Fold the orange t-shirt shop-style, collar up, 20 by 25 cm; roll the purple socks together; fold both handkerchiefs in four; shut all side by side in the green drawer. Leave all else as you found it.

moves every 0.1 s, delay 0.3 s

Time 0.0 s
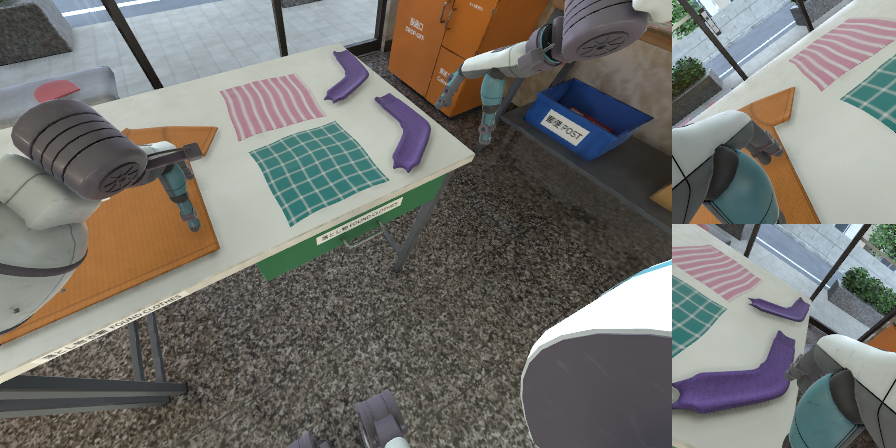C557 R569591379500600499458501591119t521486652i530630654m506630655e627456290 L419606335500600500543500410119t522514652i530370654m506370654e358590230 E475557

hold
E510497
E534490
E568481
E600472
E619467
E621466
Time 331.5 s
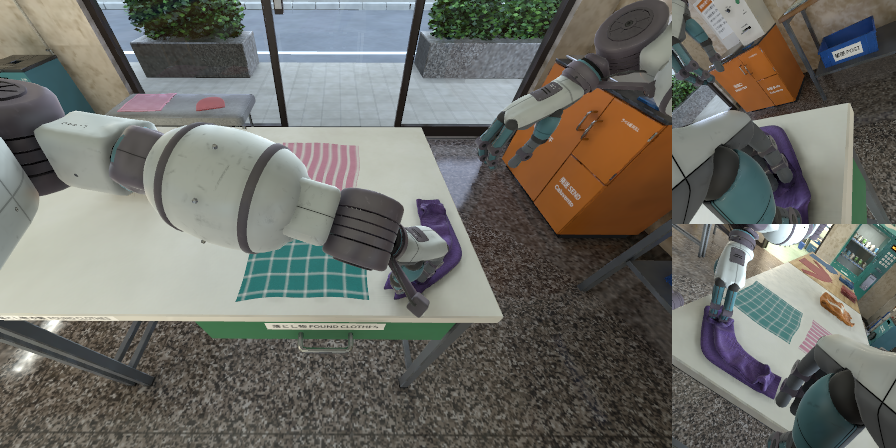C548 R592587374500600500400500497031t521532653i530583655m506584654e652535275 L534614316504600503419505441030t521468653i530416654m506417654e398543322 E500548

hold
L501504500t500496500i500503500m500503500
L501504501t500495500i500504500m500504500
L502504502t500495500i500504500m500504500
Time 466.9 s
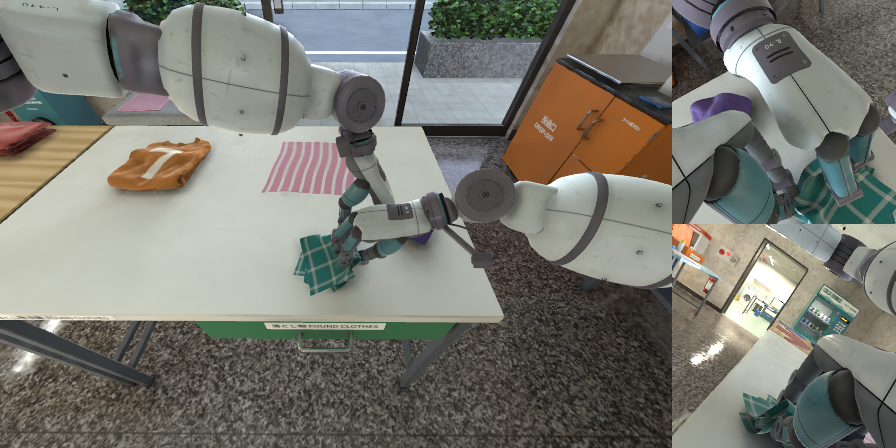C548 R504608322453588500412453500000t521547654i529565655m505566655e651563271 L505606342454588487411454506000t519453652i531439655m506445651e404516323 E500548

R507504500 L507504501
R504502500500500501500
hold
hold
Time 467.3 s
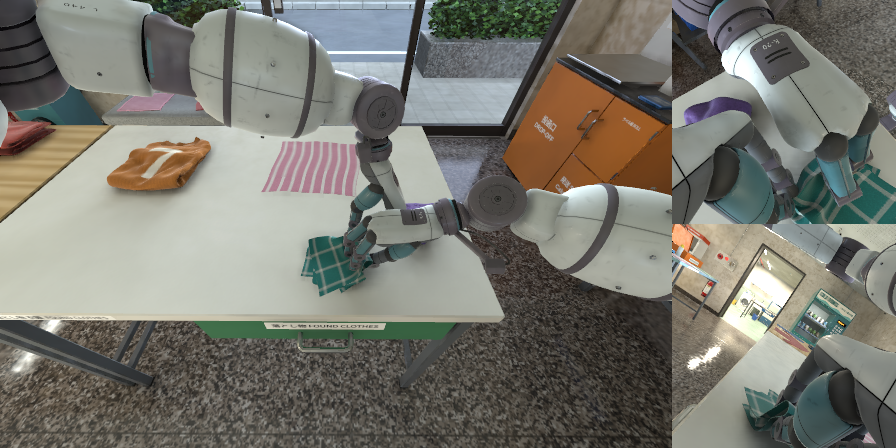C548 R509610322451587500413451500000t521547654i529565655m505566655e653565266 L510608342451586488413451507000t519453652i531439655m506445651e411515325 E500548

hold
R500496500500501498500 L501496500500500498500
R501491500500501496500e500487505 L501491501500500496500
R502486501500500494500e500481508 L501487501500500495500
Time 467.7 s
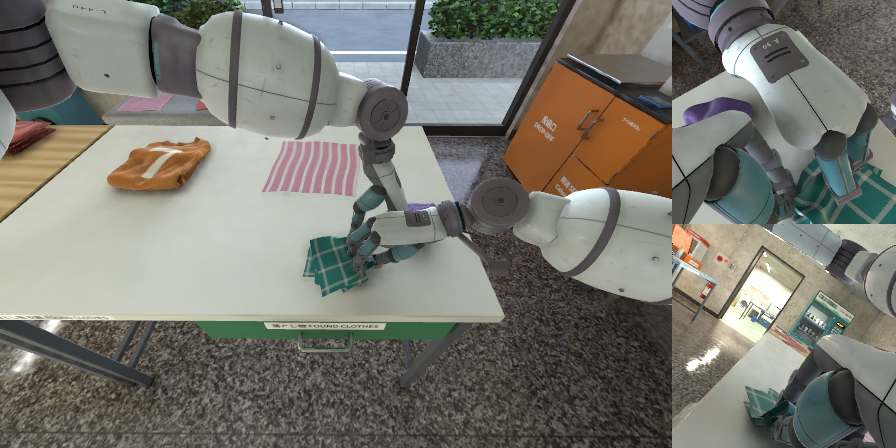C548 R510611322450587500413450500000t521547654i529565655m505566655e654566265 L510609342450586488413451506000t519453652i531439655m506445651e412515325 E500548

R502484501500500493500 L501485502500499493500
R502482501499500492500 L502483502500499492500
R502482501499500492500 L502482502500499492500
R503481501500500491500 L502481502500499492500e484500494
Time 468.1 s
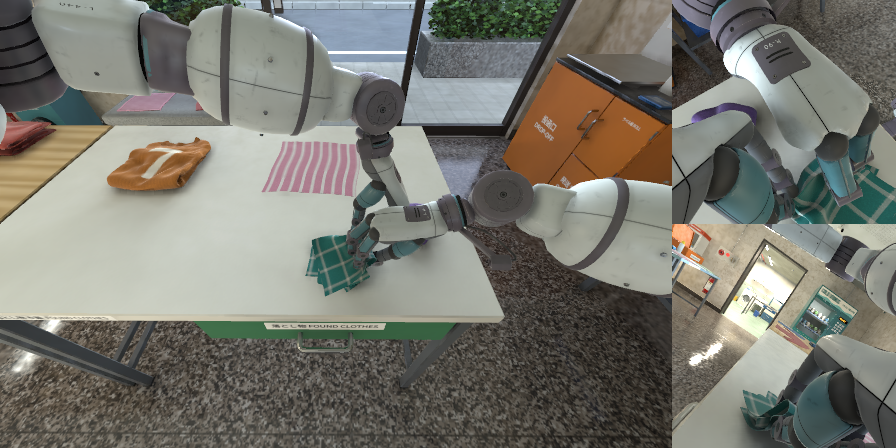C548 R511608322454589500411454500000t521547654i529565655m505566655e654562266 L511606342455588488411455506000t519453652i531439655m506445651e409515324 E500548

R503481501500500491500 L502481502500499492500e485500494
R502480502500500492500 L501481502500499492500e485500494
R501482501500500493500 L501483501499499492500e485502494
R500480502500500493500 L500481502500499493500e487499494
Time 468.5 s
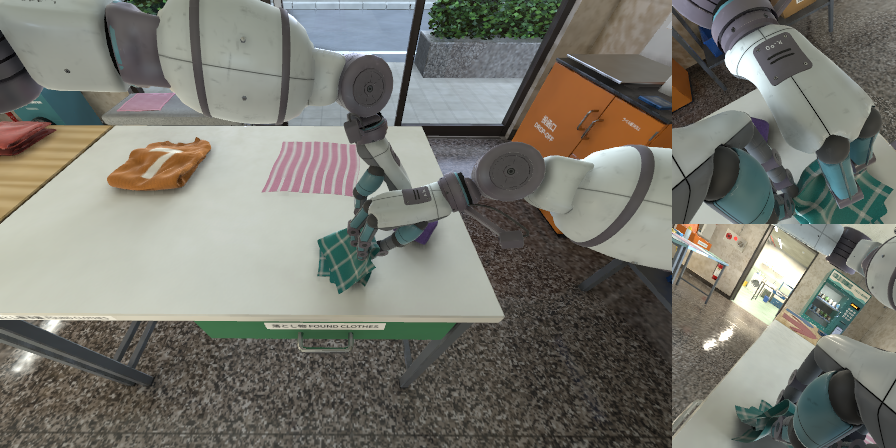C548 R512601323466594500406466500000t521547654i529565655m505566655e653555270 L513599343465593488406466505000t519453652i531439655m506445651e402516322 E500548

R500482500500500493500 L500483501500499493500e487500494
R500481501500500494500 L500481502500499493500
R500481500500500494500 L500481502500499494500
R500481500500500494500e495484509 L500482501499499494500
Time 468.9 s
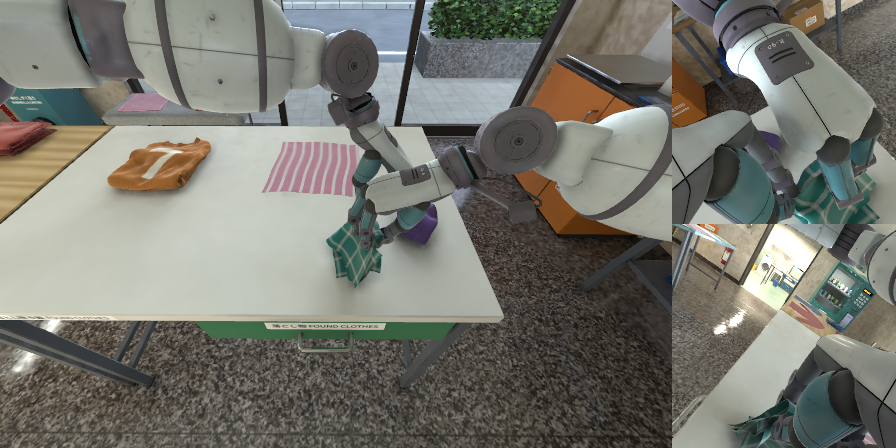C548 R514592323476597500403476500000t521547654i529565655m505566655e651548275 L514591344476596487403476503000t519453652i531439655m506445651e396515320 E500548

R500481501500500494500 L499482501499499494500
R499482501500500493500 L499483501500499493500
R498485501500500492500 L498486501500499492500
R495493501500500491500 L495494502500499492500
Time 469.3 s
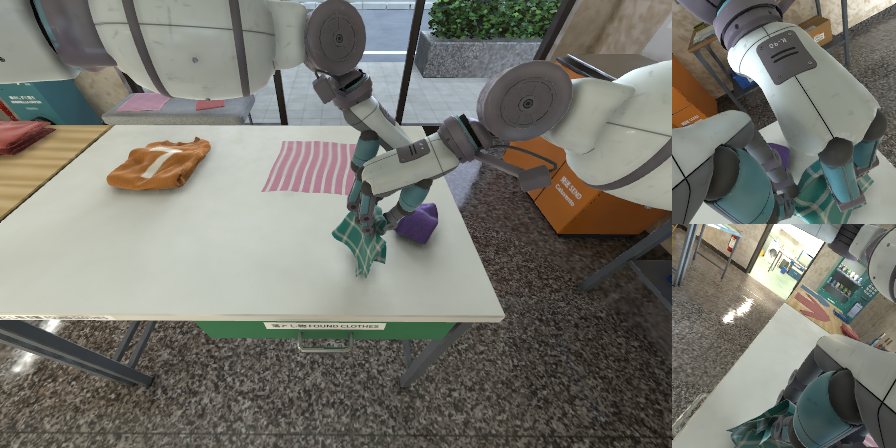C548 R514584324485599500401485500000t521547654i529565655m505566655e649542279 L514582344485598487401486502000t519453652i531439655m506445651e391515317 E500548

R493503501499500491500 L493504502500499492500
R492511501499500491500 L491512502500499491500
R491515501500500492500 L491516501500499491500e480520490
R490516500501500492500 L490517501500499492500
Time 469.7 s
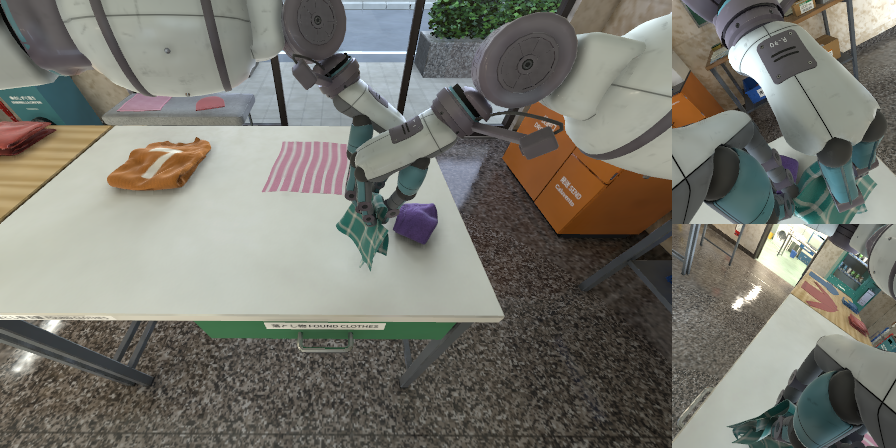C548 R513578324496600500400496500000t521547654i529565655m505565655e645537285 L514577345496599487400496500000t519453652i531439655m506445651e385518315 E500548

R490516500501500492500 L490516501500499492500
R489516500500500493500 L489517500499499493500
R487515500500500493500 L487515501500499493500
R486513501500500494500e479494519 L486514500500499493500
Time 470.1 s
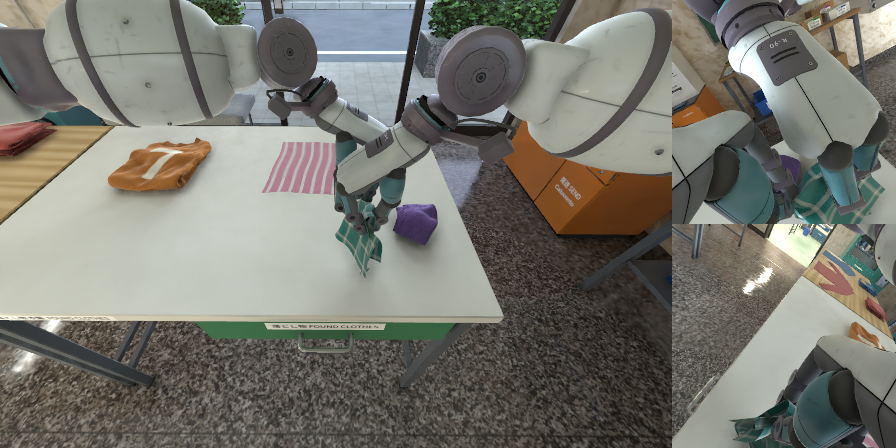C548 R510585325509600500400509500000t521547654i529565655m506565655e638536293 L510583345509599487400509499000t519452652i531439655m506445651e377527311 E500548

R486512500500500494500 L486513500500499494500
R486512500500500494500 L485513500500500494500e486516488
R485513500500500494500 L486512500500500494500
R485513500501500494500 L486514500500499494500
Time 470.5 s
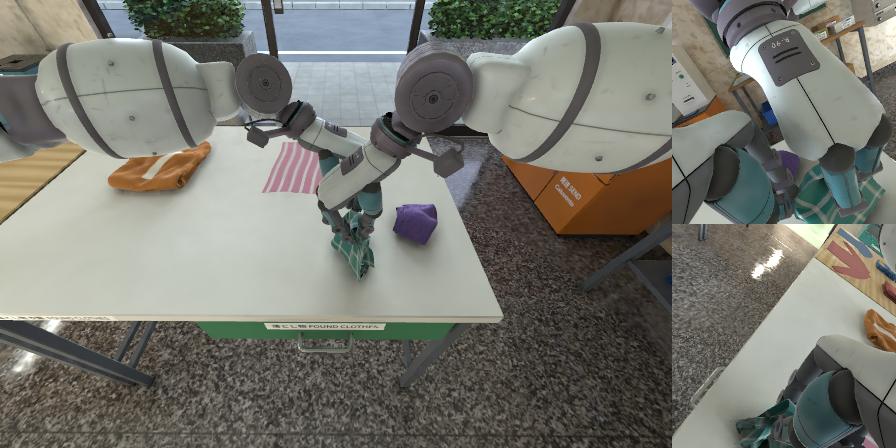C548 R506591325519598500402519500000t521547654i529565655m506565655e630534301 L506589345519597487402519497000t519452652i531439655m506445651e369537305 E500548

R485512500501500494500 L485513501500499494500
R485512500500500495500 L485513500500499494500
R485512500500500495500 L485512500500499495500
R485512500500500495500 L485513500500499495500
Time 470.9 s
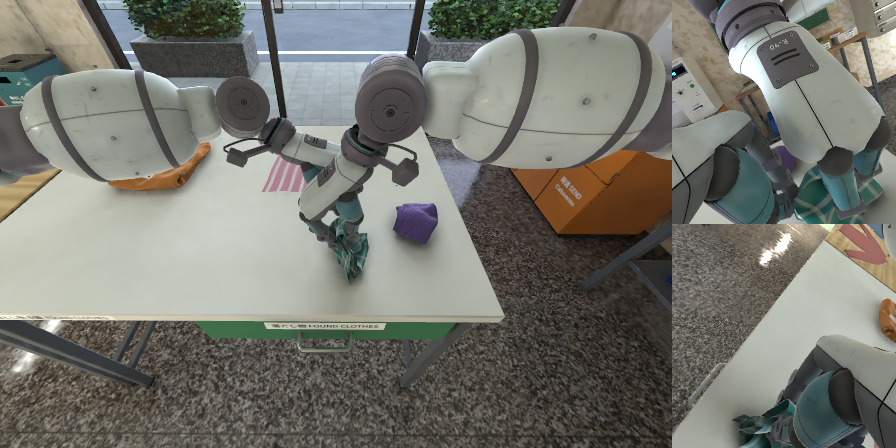C548 R500596325528596500404528500000t521547654i529565655m506565655e620533308 L500594345528595487404528497000t519452652i531439655m506445651e362544299 E500548

R484511500500500495500e476497514 L485512501500500495500
R484510500500500496500 L484511500500500496500
R483509500501500496500 L484509500500499496500e491509487
R483509500501500497500 L484510500499499497500m501505497e490507487
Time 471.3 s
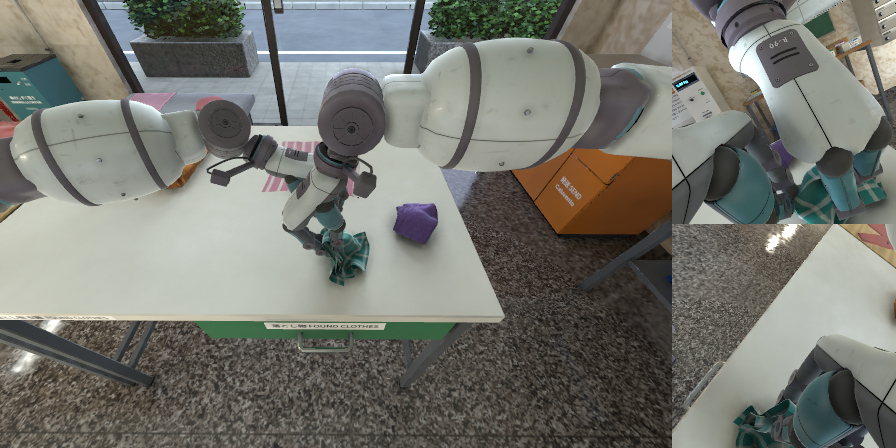C548 R494601325536593500407536500000t521547654i529565655m506565655e610533315 L494599346536593488407535495000t519452652i531439655m506445651e357551293 E500548

R483509499500500497500 L483510500499500497500e491508487
R483509500500500497500 L483509500500500497500e492509487
R483508500500500497500 L483508501500500497500e492508487
R484508499500500498500 L484508500500500497500e493506489
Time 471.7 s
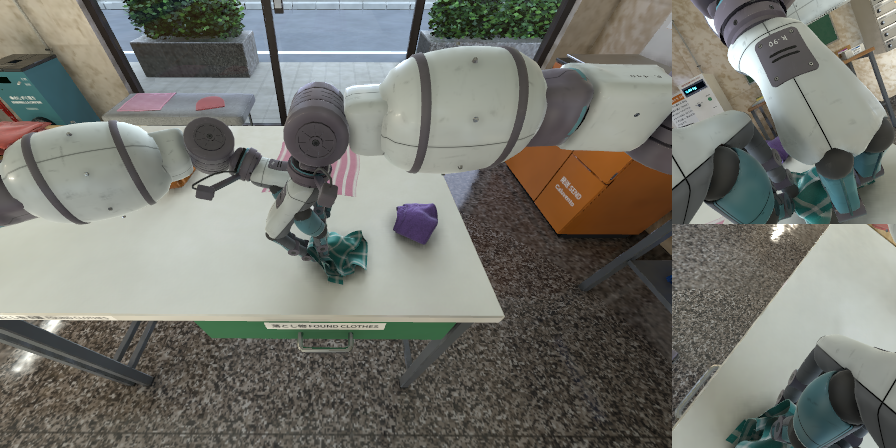C548 R487605325541591500409541500000t521547654i529565655m506565655e600533321 L487604346541590488409541494000t519452652i531439655m506445651e353556287 E500548

R486507500500500498500 L487508500500499497500
R490505500 L490506500
R492503500501500499500 L492504500500500499500
R496502500 L496502500
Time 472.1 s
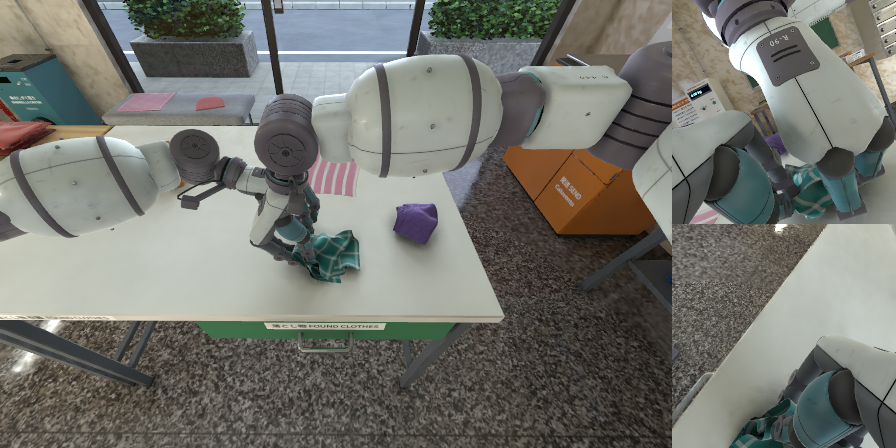C548 R480609325545589499411545500000t521547654i529565655m506565654e591534324 L480607346545588488411545494000t519452652i531439655m506444652e349559281 E500548

hold
hold
Rt504535485 Lt505473489
Rt503525490i500486494m501495497 L499500500t504482493i498513494m500498499
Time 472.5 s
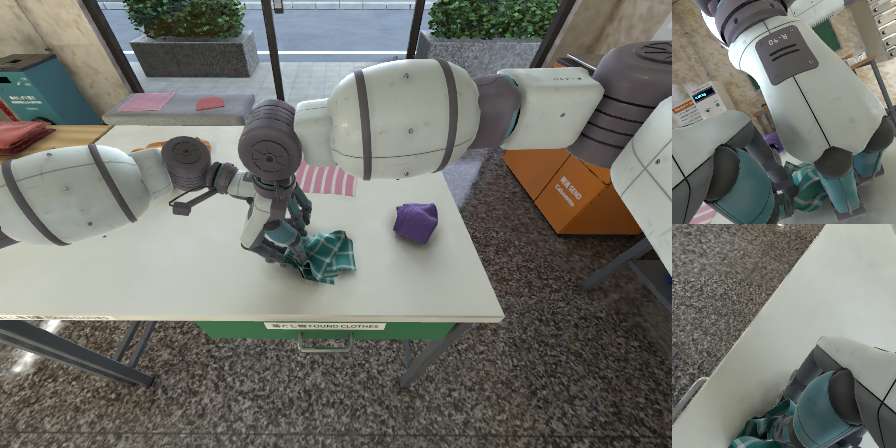C548 R476611325547588500412547501000t521547654i529565655m506565654e586534326 L476609346547587488412547494000t519452652i531439655m506444652e348561278 E500548

R499500500t501504497i501504498m500508499 Lt503500499i499494499m500487502
Rt500489499i501516500m500513499 Lt502512502i499482501m499481503
Rt500485500i501518500m500516500 Lt503515502i500481500m500477504
Rt500484501m500512501 Lt501514502i500484500m500485502
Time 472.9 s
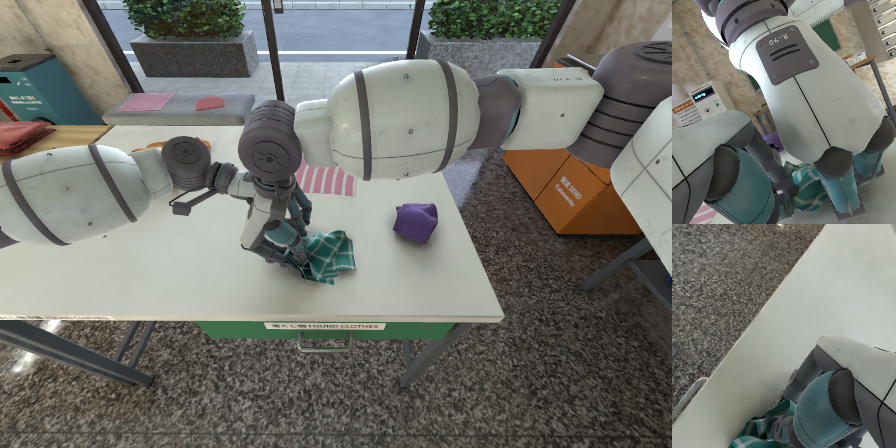C548 R476611325547588500412547501000t521547654i529565655m506565654e586534326 L476609345547587488412547494000t519452652i531439655m506444651e347561278 E500548

Rt500493500i500505500m500506501 Lt500506500i500494499m500493500
Rt500499500i500499500m500501500 Lt500501500i500499500
hold
Ri500499500 L499500501
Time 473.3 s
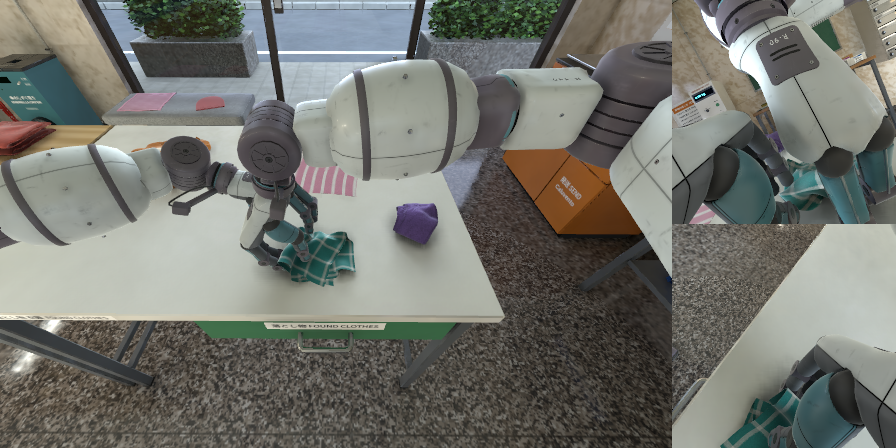C548 R476611325547588500412547501027t521535653i530583655m506581654e586534326 L476609346547587488412547494024t521464653i530420655m506420655e347561278 E500548

R499499500
L499499500
R498499500 L498499500
hold
hold
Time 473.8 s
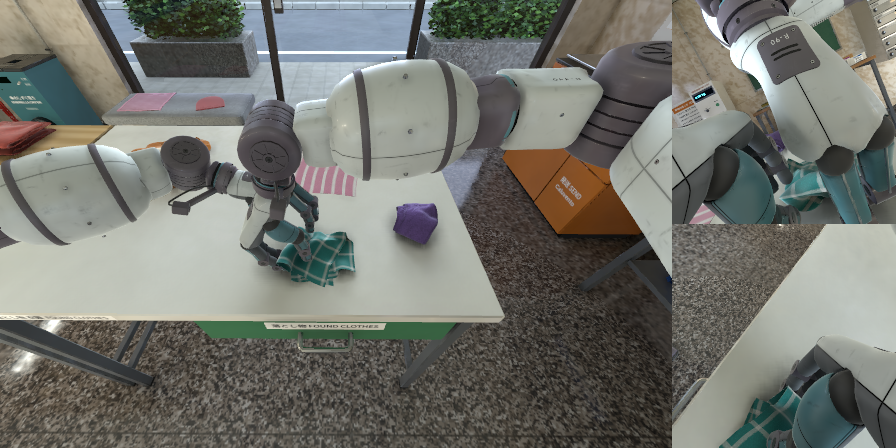C548 R476611325547588500412547501028t521533653i530582655m506583654e585534326 L476609346547587488412547494026t521466653i530419655m506419654e347561278 E500548

hold
R495499500 L497499501
R490497499 L493499501
R484496499 L490498501
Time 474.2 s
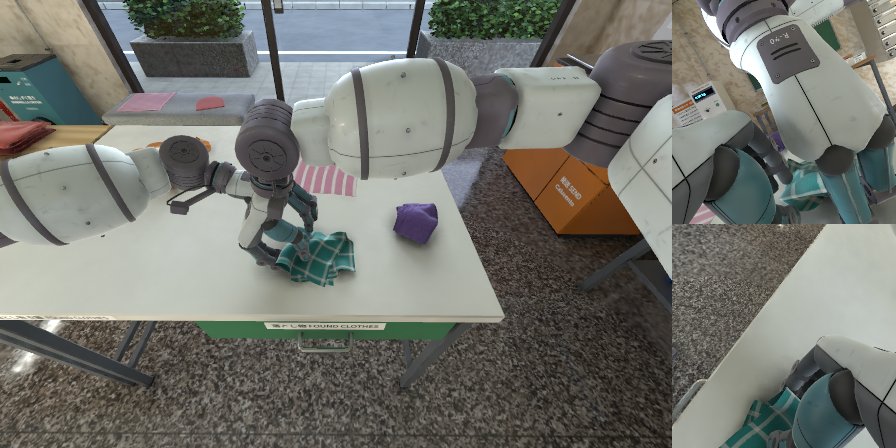C548 R476610325547588500412547501028t521533653i530582655m506583654e585534326 L475609346547587488412547494026t521466653i530419655m506419654e347561278 E500548

R482494499e484495504 L489498502
R485489498500500502500e487494503 L488497502
R490484497500501503500e497493501 L489496502500499501500
R495481496500502505500e507493498 L491494503500499503500
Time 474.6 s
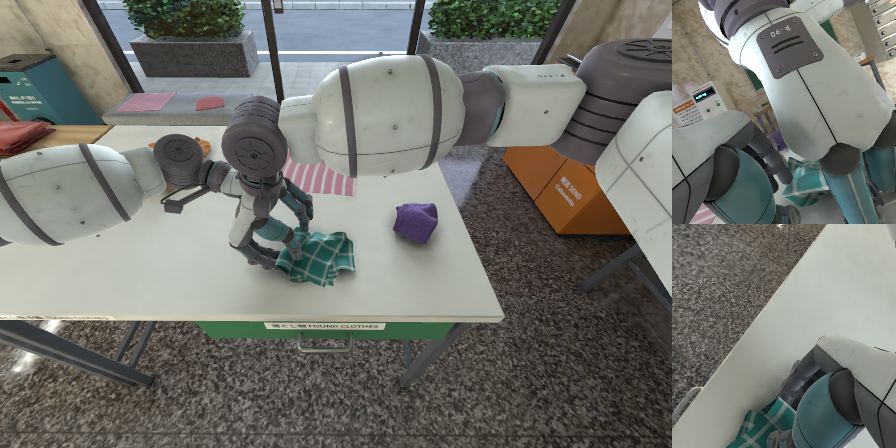C548 R471609325547588500412547501028t521533653i530582655m506583654e581534327 L472608346547587488412547494026t521466653i530419655m506419654e346560277 E500548

R499477497500502506500 L493490505501498504500
R507480496500503507500 L494490505501498504500
R514485496500504508500 L495490505501498505500
R519488497501505508500 L496488506501497505500
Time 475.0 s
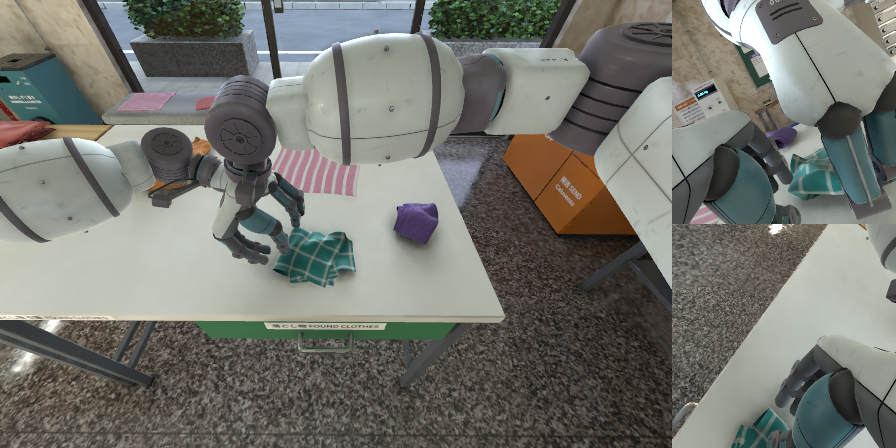C548 R467602324542591499409542502028t521534653i530582655m506583654e579531328 L468606348545589489411544493026t521466653i530419655m506419654e345559275 E500548

R522491497501505508500 L497488506501497505500
R523493497501505508500 L497489506501497505500
R524495497501505507500 L497490507502496505500
R524496498501506507500e537503482 L498491508502495505500e499485501
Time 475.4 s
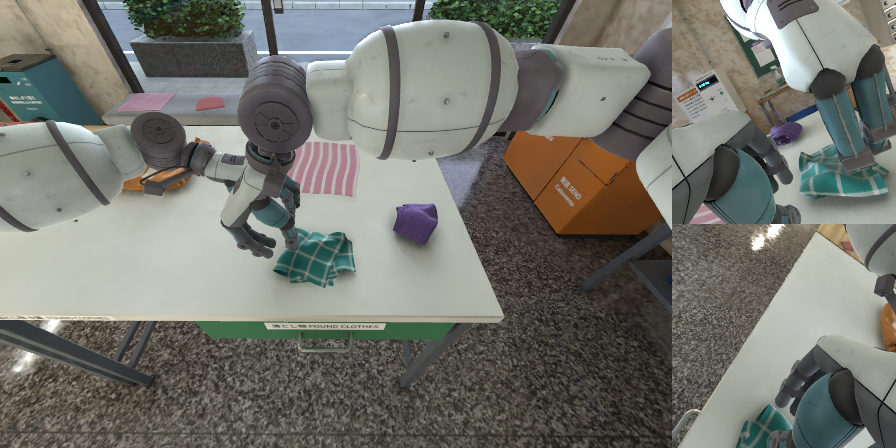C548 R472596322531595498405531508028t521534653i530582655m506583654e591531324 L465602350539592492408538490026t521466653i530419655m506419654e344554275 E500548

R523496498501506507500e537503480 L500491508502494505500
R523495497501505507500e535505479 L501491509502494505500
R524496497501505507500e537507476 L501492509502494505500
R524496498501505507500e534507475 L500492509502494505500
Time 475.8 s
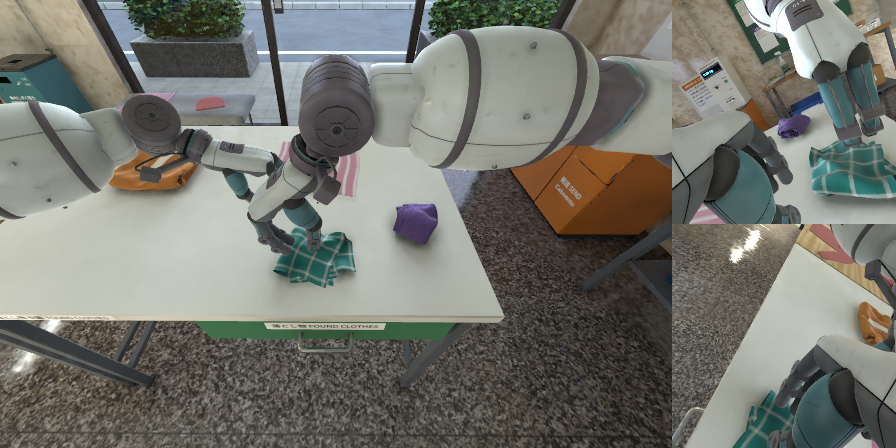C548 R482594321520598498404520517028t521534653i530582655m506583654e608533317 L464598353533594496406532484026t521466653i530419655m506419654e343549275 E500548

R523496498501505507500e533506474 L501492509503494505500
R521497497501505507500 L501494508502494504500
R519496498501505506500 L501493508502495503500
R515498498501503504500 L500495506502496503500
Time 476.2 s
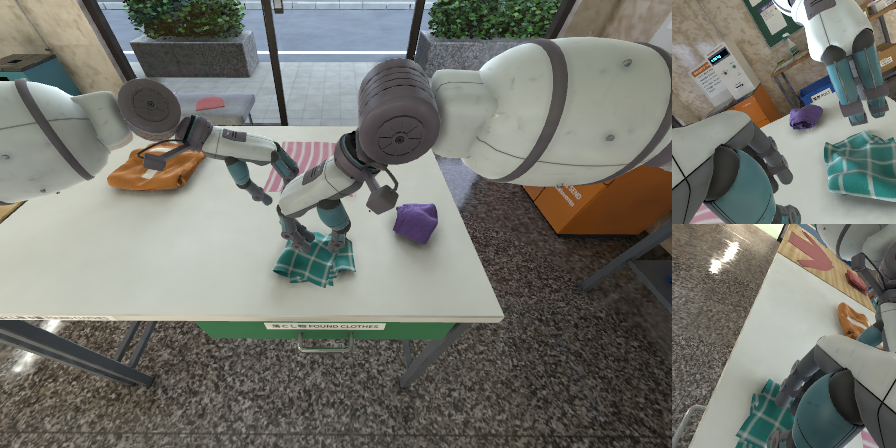C548 R491592320509600499403509524028t521534653i530582655m506583654e623535307 L464594358526597502406526477026t521466653i530419655m506419654e344544277 E500548

R511498499501502503500 L500496505502497503500
R506500499500501502500
R502500500
hold
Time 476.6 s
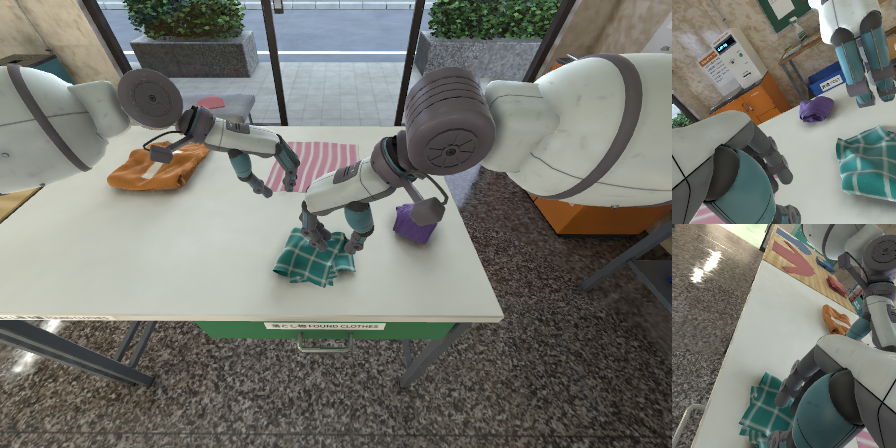C548 R498590319501600500405501530028t521534653i530582655m506583654e635538296 L464592361521598506407522471026t521466653i530419655m506419654e344540278 E500548

hold
Li500499500
Lt518493500i501487502m500493502
Lt548472491i503452497m499465506
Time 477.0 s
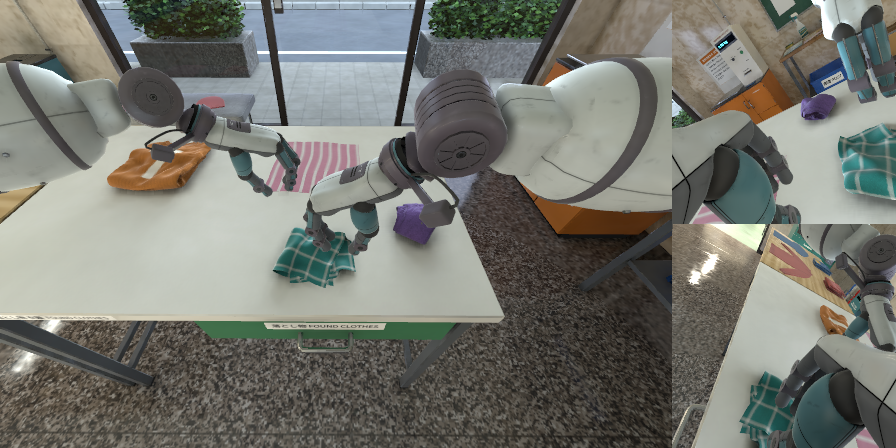C548 R499590319500600500405500531028t521534653i530582655m506583654e637539294 L464592361520598507407521470026t521466653i530419655m506419654e344539278 E500548

Lt561449472i505429483m500425496
Lt545433453i506424466m501411477
Lt506430445i504456474m501429466
Lt487453463i502480484
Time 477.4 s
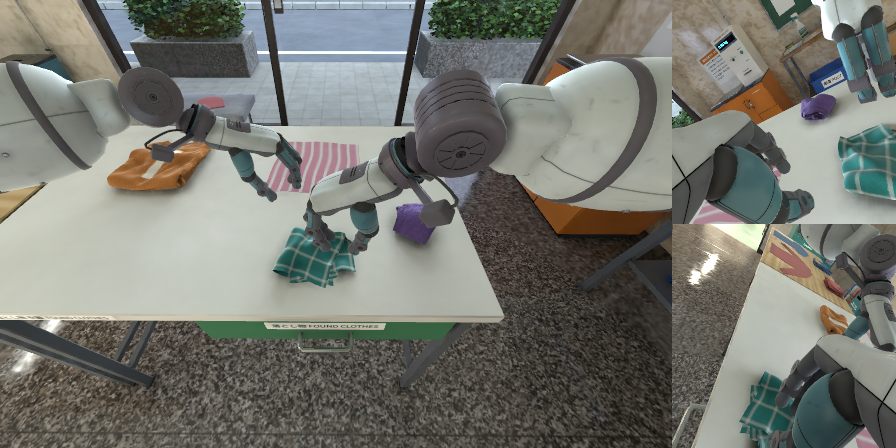C548 R499590319500600500405500531028t521534653i530582655m506583654e637539294 L464592361520598507407521470038t555451651i532388656m505397660e344539278 E500548

Lt489480483i501493493m500491492
Lt499502502i497507507m500510509
Lt497518512i489546529m499556527
Lt486534517i488587534m500610506
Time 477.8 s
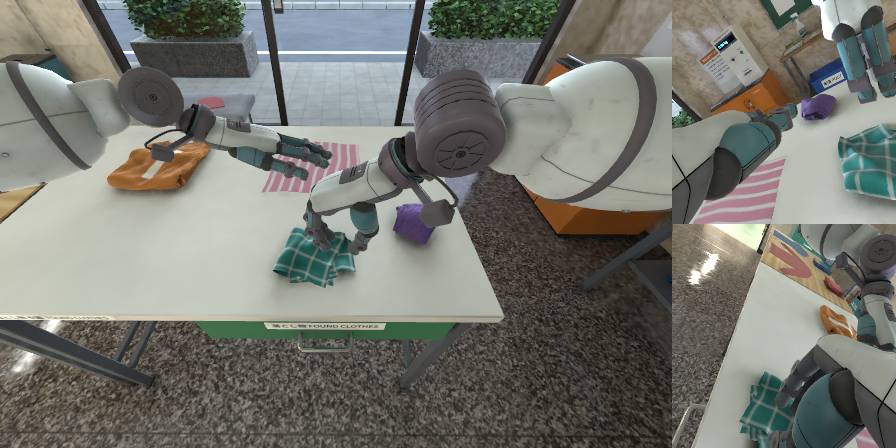C548 R499590319500600500405500531028t521534653i530582655m506583654e637539294 L464592361520598507407521470034t578375593i536329626m506313629e344539278 E500548

Lt470548510i494598518m502614460
Lt461552495i499565502m504573439
Li501529496
Lt484520495i500505499
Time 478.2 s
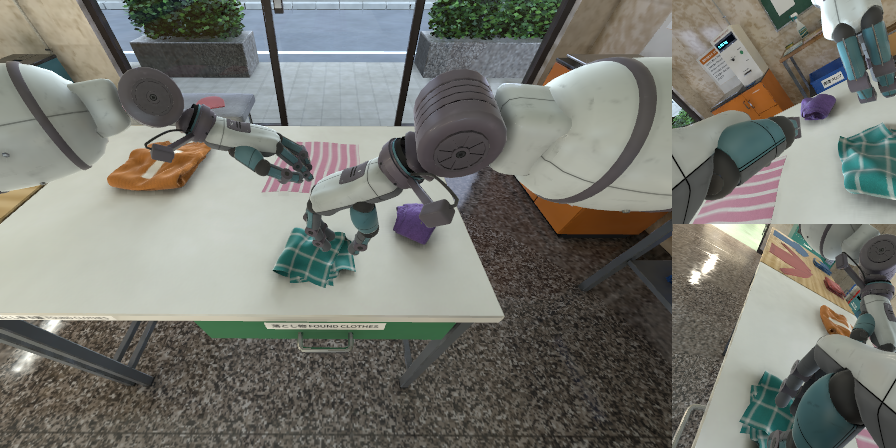C548 R499590319500600500405500531028t521534653i530582655m506583654e637539294 L464592361520598507407521470000t568398608i524388658m505400651e344539278 E500548

Lt489509497i499497500m500500495
Ri500501500 Lt488506495i499496500m500500498
Rt518507500i500513502m500506503 Lt489505496i499497500
Rt548528491i503548497m500527506 Lt496503498i499500500
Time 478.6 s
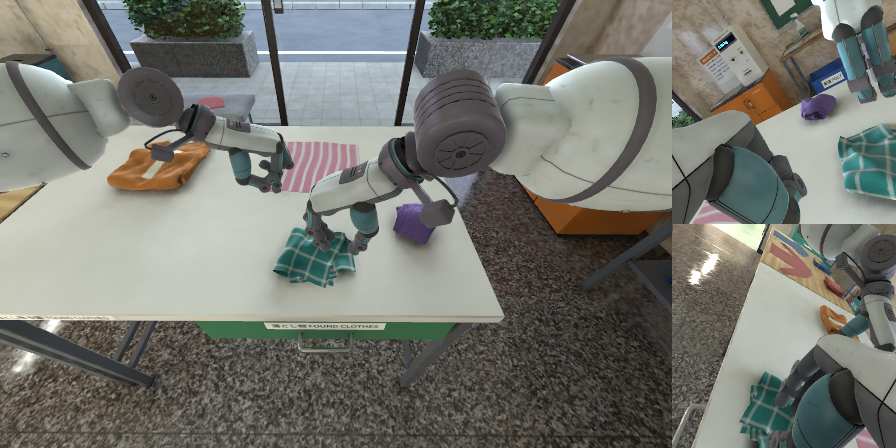C548 R499590319500600500405500531028t521534653i530582655m506583654e637539294 L464592361520598507407521470000t544436606i527446652m509446594e344540278 E500548

Rt562551473i505575481m500569498 Lt497503498i499500500
Rt546568453i506571470m500585481 Li500501500
Rt505571445i505548468m501568473 Li500502499
Rt486549460m501535478 Li500502500
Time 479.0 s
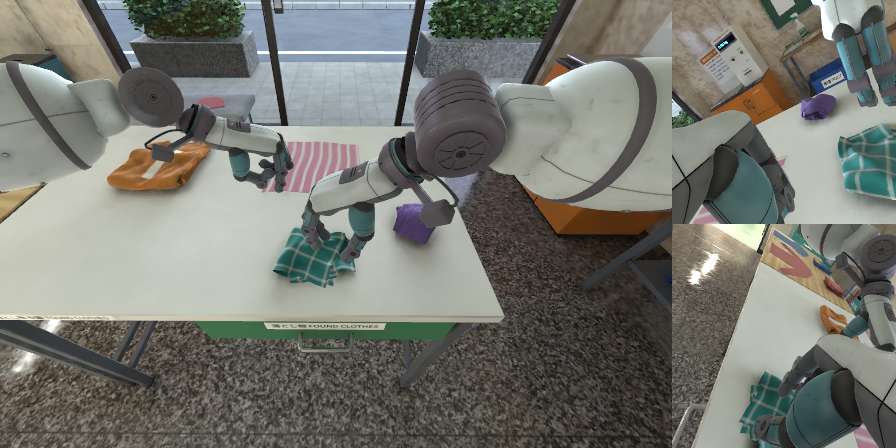C548 R499590319500600500405500531038t555548651i532613656m506600659e637539294 L464592361520598507407521470000t532444602i526440653m509446593e344540278 E500548

Rt488522482i501505495m501513489 Li500502500
Rt495502499i496491510m500499501
Rt498482512i489453532m499454521 Li500499500
Rt488465517i489414534m500395506 Li500500501
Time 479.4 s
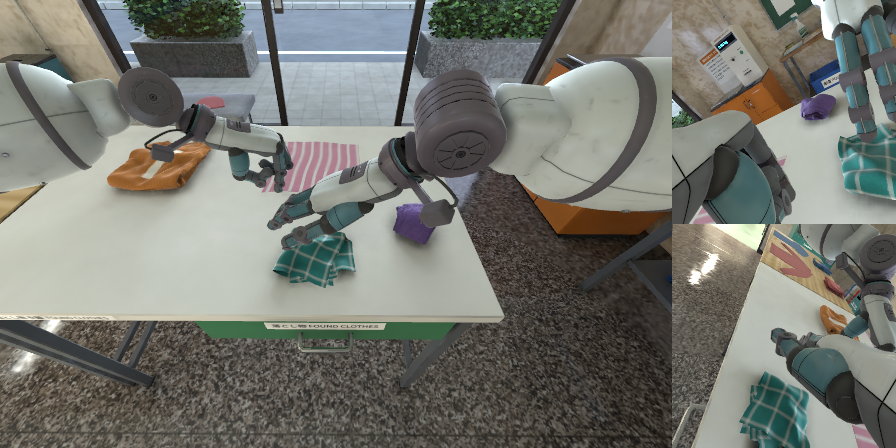C548 R499590319500600500405500531032t578625593i537675622m506681635e637539294 L464592361520598507407521470000t530446600i526442653m509446593e344540278 E500548

Rt473450511i494402519m502385463 Li500498501
Rt460445496i498435503m503424439 Li500498501
Rt468460493m502474454
Rt482479494
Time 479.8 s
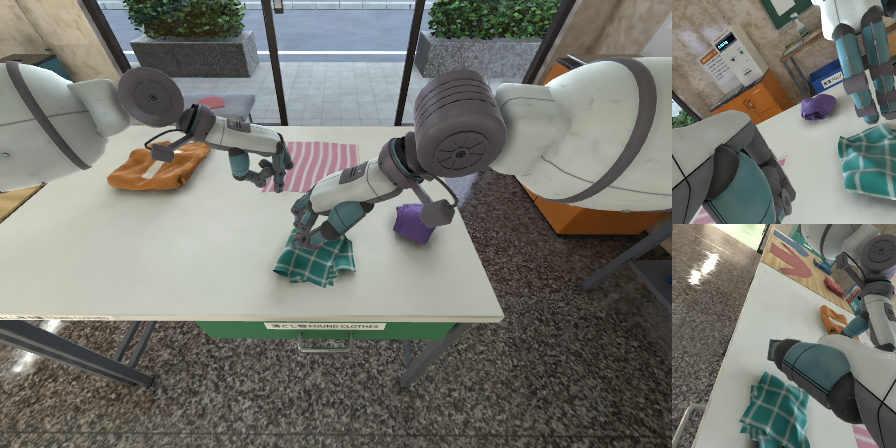C548 R499590319500600500405500531000t568603607i526612658m506604652e637539294 L464592361520598507407521470000t530446600i526441653m509446593e344540278 E500548

Rt491495496i501496499m500499495
Rt497498498i500496499 L500500499
R500502500501500502500t498499498i500496499 L500501494500500498500
R500504500501500504500i500496499 L501503488501500497500
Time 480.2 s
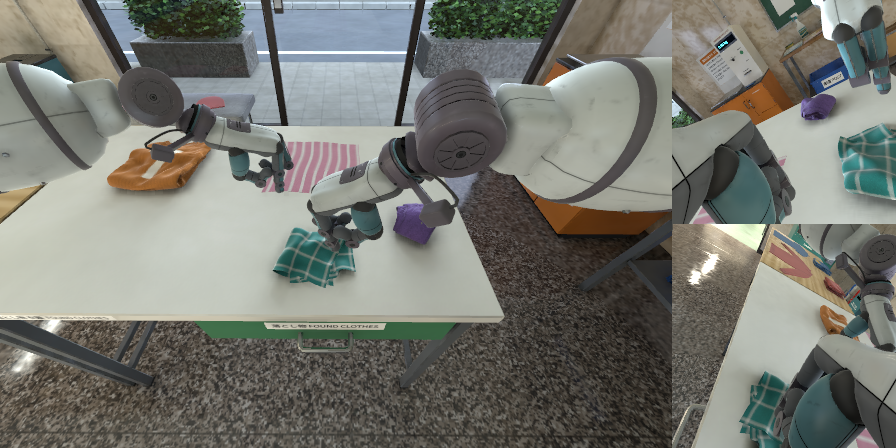C548 R499590319500600500405500531000t532556602i525567656m508555595e637539294 L464592361520598507407521470000t530446600i526440654m509446593e344540278 E500548

R500506499501500506500i501496499 L502505482501501496500
R499507498502499507500 L502506478501501495500
R499508498503499508500 L502506476501501494500
R499508499503499508500 L502506475501501494500e489506480
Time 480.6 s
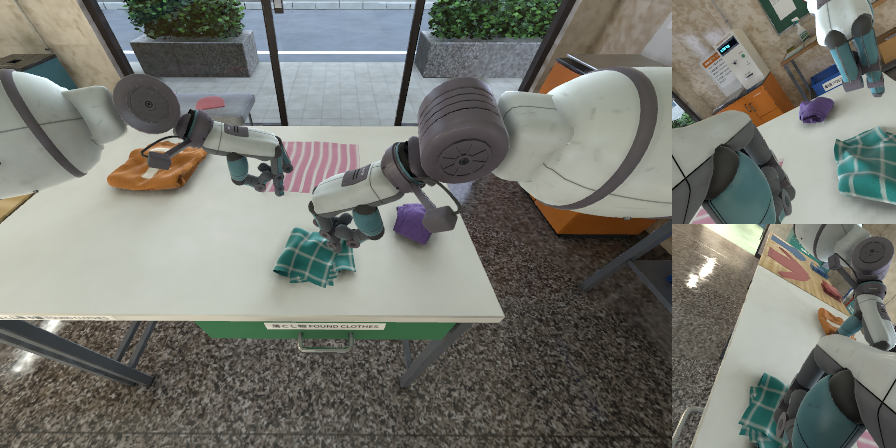C548 R499591319496600501405496531000t530555600i525562654m508555593e638540293 L465592358523597508407524471000t530446600i526440654m509446593e343540276 E500548

R500508499502499509500 L502506475502502494500e490503481
R500509499502499509500 L502507474502502494500
R500509499503499509500 L503508474501502494500
R499509499503499508500 L502507475501501494500
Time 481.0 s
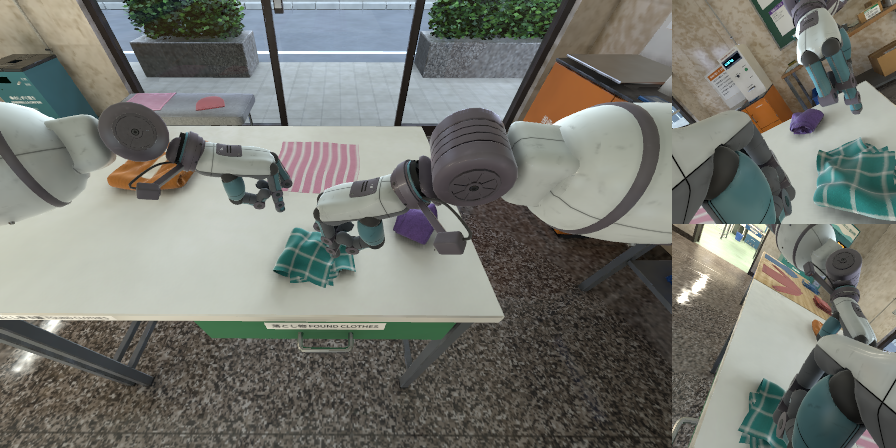C548 R498595318485599505406484529000t530555600i526561654m508555593e642546288 L466595347531595509409532473000t530446600i526440654m509446593e339544268 E500548

R499509499503499508500e508508487 L503508475501501495500
R498509498502499509500 L504509476501501496500
R498510498502499509500 L505511477500501497500
R498512499502499508500 L507513478500501498500
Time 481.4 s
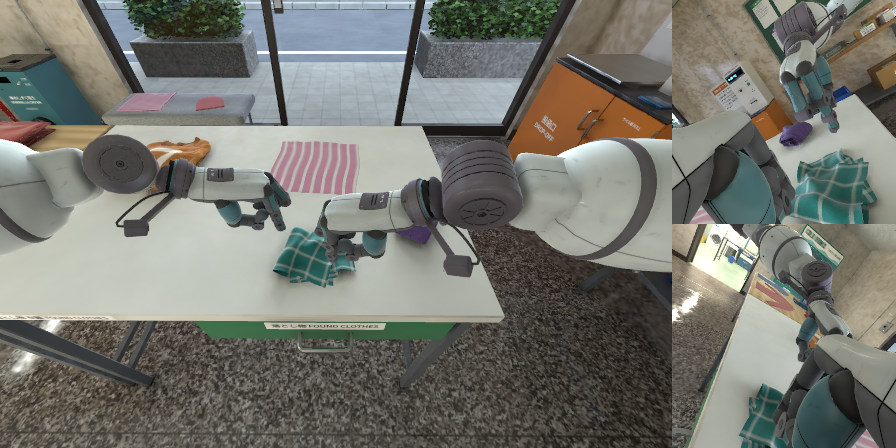C548 R497598318472596508408471527000t530555600i526561654m508555593e647551281 L467597336539592511412540475000t530446600i526440654m509446593e335546260 E500548

R497514499502499507500 L508514479
R495516499502499505500 L507514480500500499500
R494516499 L507513481
R494514499 L506512483e500498499
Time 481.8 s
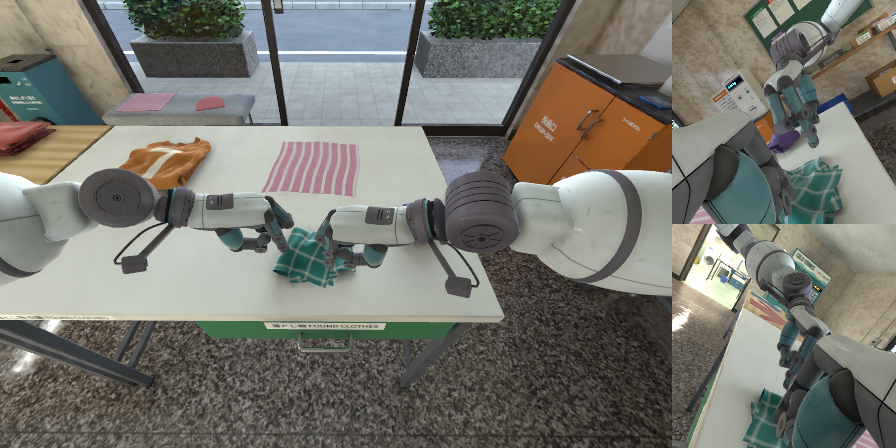C548 R496602317461591510412459524000t530555600i526561654m508555593e649556276 L470603327542590512413544477000t530446600i526440654m509446593e333548254 E500548

R495511499 L505510487e500498500
R496508499 L504507490
L503504494
hold
